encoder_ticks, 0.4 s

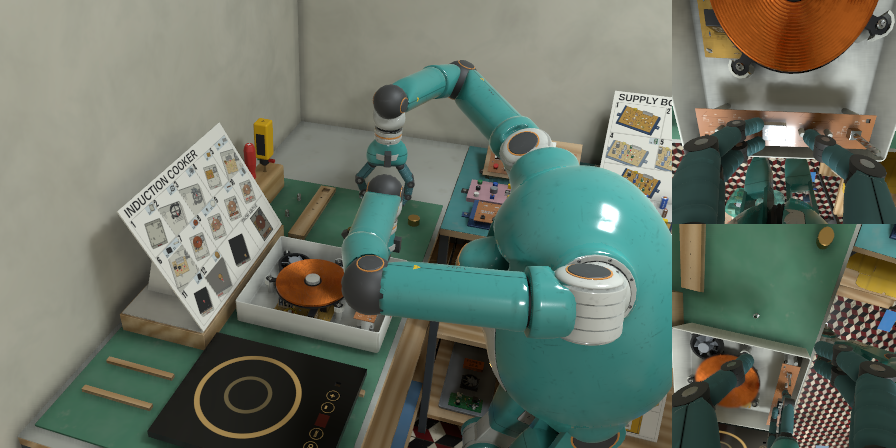R joints 75 91 -44 130 -74 96 58, 339 -289 199, 1 0 -100, -100 -4 -1, 66, tips 0 -42 145, 12 41 146, -12 41 146. L joints 99 18 -74 97 -94 90 -5, 347 -104 86, 2 0 -100, -26 -97 0, 41, tips 0 30 145, 12 -30 146, -12 -28 146. Torso joints 469. Base. Camera 366 1004 976, 5 -83 -55, -100 -7 1
2902,3081,1552,3527,1210,3142,2710,66,0,-42,145,12,41,146,-12,41,146,3174,2250,1204,3157,976,3067,1988,41,0,30,145,12,-30,146,-12,-28,146,469,0,0,2048

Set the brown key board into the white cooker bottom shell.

2902,3081,1552,3527,1210,3142,2710,66,0,-42,145,12,41,146,-12,41,146,3170,2249,1197,3172,962,3060,2004,27,0,17,142,12,-19,144,-12,-19,144,469,0,0,2048
